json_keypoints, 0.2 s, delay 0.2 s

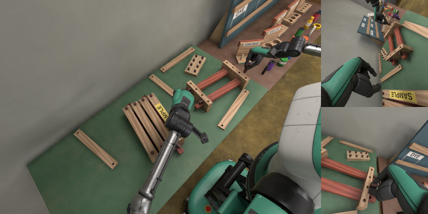R 414 -415 147, 13 22 -97, 95 -32 6, 0, tips 16 35 125, 16 55 126, 6 45 65, -10 42 58, -21 41 52. L 474 40 230, 53 -9 -84, -18 96 -22, 12, tips 15 -28 125, 15 -66 125, 6 -43 74, -10 -40 66, -22 -39 60. Base. Camera 228 328 828, 41 -32 -85, -69 -72 -6
{"right": {"points": [397.9, -441.6, 263.5, 404.5, -412.2, 146.9, 423.4, -418.6, 148.1], "thumb": [15.6, 35.0, 124.8], "index": [16.0, 54.8, 126.5], "middle": [6.2, 44.8, 64.8], "ring": [-9.8, 41.9, 58.0], "little": [-21.3, 41.3, 52.2]}, "left": {"points": [410.4, 51.4, 331.1, 471.6, 55.5, 226.8, 477.2, 25.2, 233.6], "thumb": [15.1, -28.0, 124.5], "index": [15.5, -65.6, 125.3], "middle": [6.5, -43.5, 74.4], "ring": [-10.2, -40.2, 66.2], "little": [-21.6, -39.1, 59.7]}, "base": [0.0, 0.0, 0.000]}

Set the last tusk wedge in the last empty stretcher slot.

{"right": {"points": [391.3, -473.8, 248.4, 399.5, -439.6, 133.2, 418.4, -446.2, 134.3], "thumb": [16.2, 44.0, 122.1], "index": [17.3, 46.3, 123.7], "middle": [6.2, 44.8, 64.9], "ring": [-9.9, 41.9, 58.1], "little": [-20.9, 41.3, 52.2]}, "left": {"points": [410.6, 51.4, 330.9, 471.9, 55.3, 226.7, 477.4, 25.2, 233.5], "thumb": [15.2, -27.8, 124.0], "index": [15.3, -65.9, 125.3], "ring": [-10.0, -40.2, 67.0], "little": [-21.4, -39.2, 59.6]}, "base": [-0.1, 0.0, 0.000]}
